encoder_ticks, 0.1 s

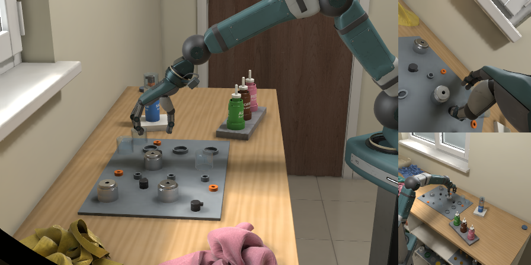R joints 28 27 90 26 0, 627 -280 903, -1 0 -100, 89 -46 0, 58, tips 15 10 124, 24 83 125, 6 83 125. Torso joints 473. Base. Camera 1145 991 1411, -42 -83 -35, -89 46 -1
2362,2356,3076,2343,2045,58,15,10,124,24,83,125,6,83,125,473,0,0,2048

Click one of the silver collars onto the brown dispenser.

2333,2380,3073,2321,2045,58,15,10,124,24,83,125,6,83,125,473,0,0,2048
